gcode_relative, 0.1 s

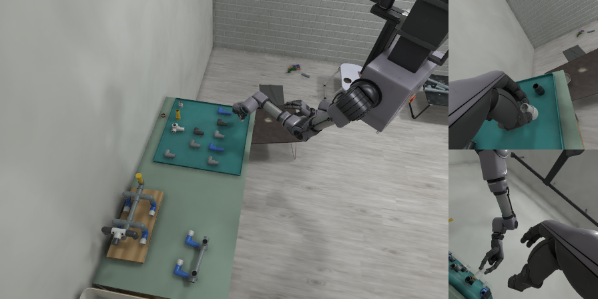R 411 -4 138, 75 62 -23, 8 26 96, 73, tips 15 3 125, 25 91 126, 5 91 126, -11 40 66, -27 38 59. L 591 188 87, 1 0 -100, -92 40 0, 13, tips 15 -30 124, 21 -59 125, 5 -57 125, -11 -40 63, -27 -38 57. Base. Camera -166 1114 1428, 40 -42 -82, -69 -72 3

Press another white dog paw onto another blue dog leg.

T1 G91 G1 X0.0 Y0.0 Z0.0 A0.0 B0.0 C0.0 S72.8
T2 G91 G1 X-0.2 Y0.2 Z8.1 A0.0 B0.0 C0.0 S0.5
T2 M100 (index) 0.0 1.2 -0.3
T2 M100 (middle) 0.0 1.4 0.3
T2 M100 (ring) 0.0 0.0 -1.3
T2 M100 (little) 0.0 0.0 -1.4
